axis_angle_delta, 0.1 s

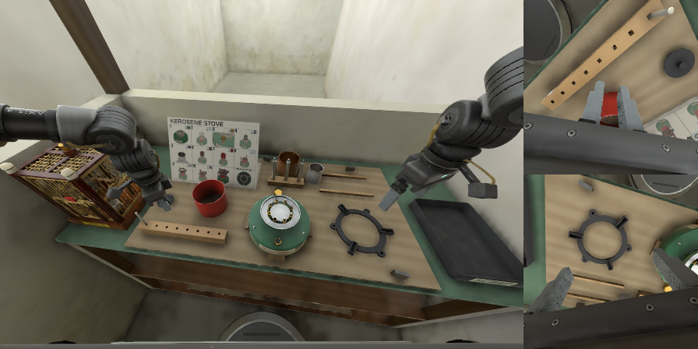R 400 -360 293, 1 0 -100, -34 94 0, 110. L 470 317 168, 0 0 -100, 87 48 0, 20. Base. Head 0 45. Camera 131 0 651, 70 0 -71, 0 -100 0

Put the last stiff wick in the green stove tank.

right position: 0.0 0.0 0.0
left position: -0.5 6.6 -0.4; rotation: 0.98 0.09 0.18 0.3
base: 0.0 0.0 0.0
